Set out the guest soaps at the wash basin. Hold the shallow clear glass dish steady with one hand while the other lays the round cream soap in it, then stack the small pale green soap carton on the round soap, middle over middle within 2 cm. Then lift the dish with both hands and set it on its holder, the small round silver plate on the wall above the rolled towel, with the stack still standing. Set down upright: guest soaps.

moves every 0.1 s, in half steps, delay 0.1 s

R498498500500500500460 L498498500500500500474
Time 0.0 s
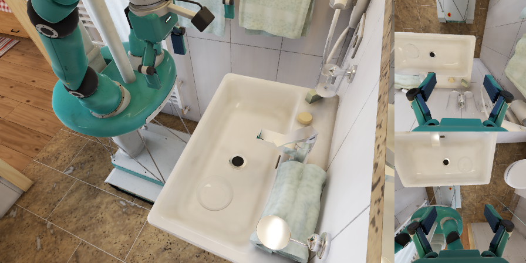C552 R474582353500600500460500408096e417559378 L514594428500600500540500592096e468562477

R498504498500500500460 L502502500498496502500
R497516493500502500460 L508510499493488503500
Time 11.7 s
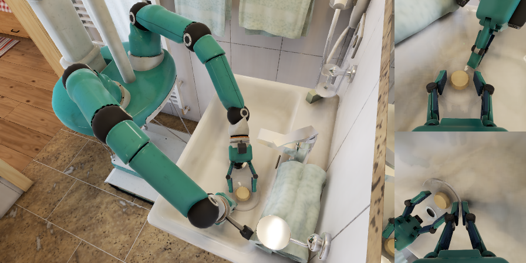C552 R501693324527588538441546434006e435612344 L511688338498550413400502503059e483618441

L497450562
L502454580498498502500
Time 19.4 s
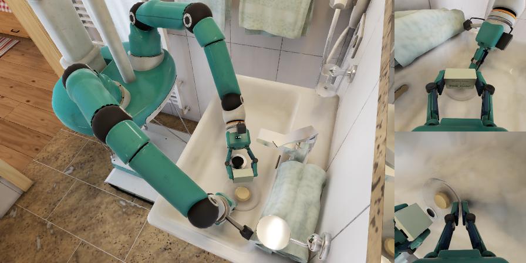C552 R501693324528588538441547434006e435612344 L511679339507537407400500493060e483613442

L501512482
L503504494
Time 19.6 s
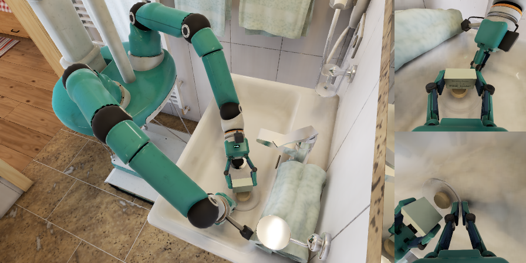C552 R501693324528588538441547434006e435612344 L510682335507535407400502493060e482616440

L502502498
hold
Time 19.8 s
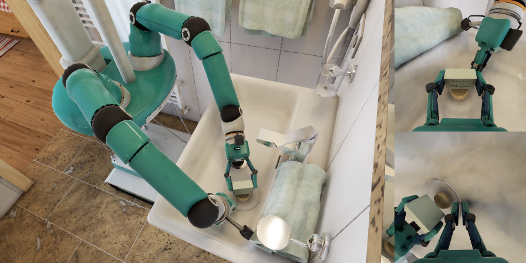C552 R501693324528588538441547434006e435612344 L511682335507535407400502493060e482617440

L500498500
hold
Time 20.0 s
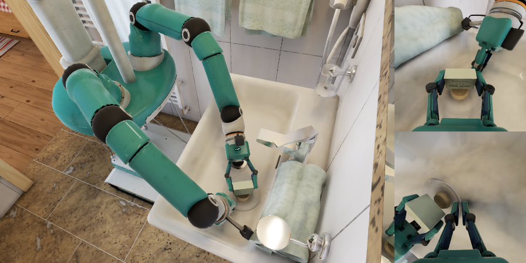C552 R501693324528588538441547434006e435612344 L511683335508535407400502493060e482617440

hold
L500502502
L500508502
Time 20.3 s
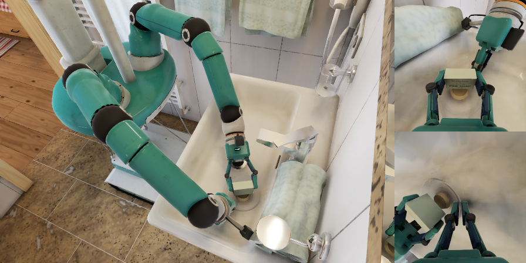C552 R501693324528588538441547434006e435612344 L511683335508535407400502493060e482617440

L500514502
L498516500
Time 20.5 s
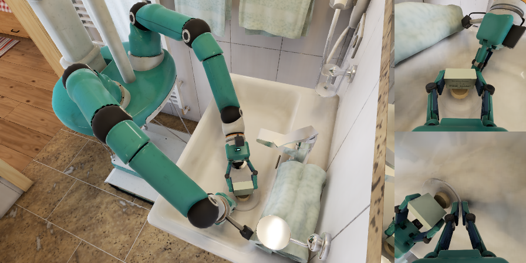C552 R501693324528588538441547434006e435612344 L511684335507535407400502493060e482619440

L498512500
L500504500
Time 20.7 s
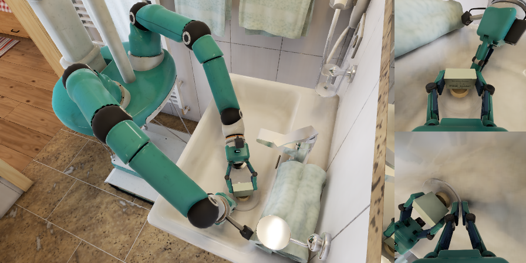C552 R501693324528588538441547434006e435612344 L511686335507535407400502493060e482620439

L500500502
hold
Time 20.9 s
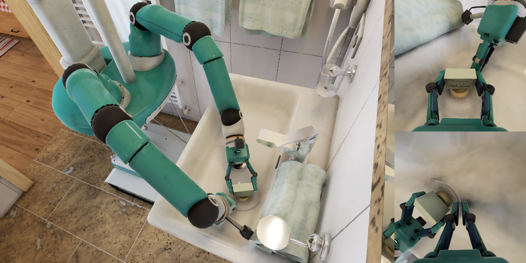C552 R501693324528588538441547434006e435612344 L511687335508535407400502493060e482620439

hold
hold
L500498500500500500514
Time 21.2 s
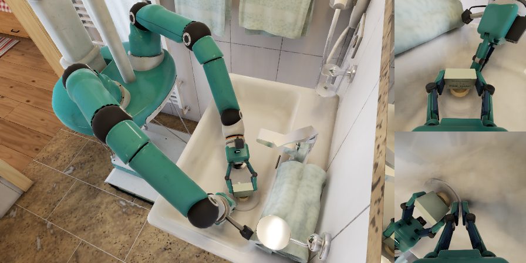C552 R501693324528588538441547434006e435612344 L511687335508535407400502493060e482620440

hold
hold
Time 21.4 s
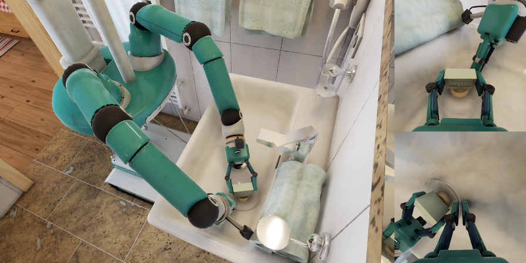C552 R501693324528588538441547434006e435612344 L511687335508535407400502493063e482621440

hold
hold
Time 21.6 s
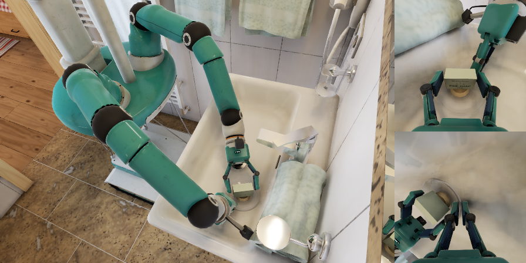C552 R501693324528588538441547434006e435612344 L511687335508535407400502493074e482621440

L498496500
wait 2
L499496504
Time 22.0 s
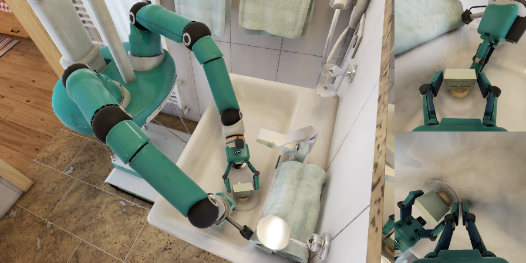C552 R501693324528588538441547434006e435612344 L511687335508535407400502493074e482620439

L499494508
L499488518
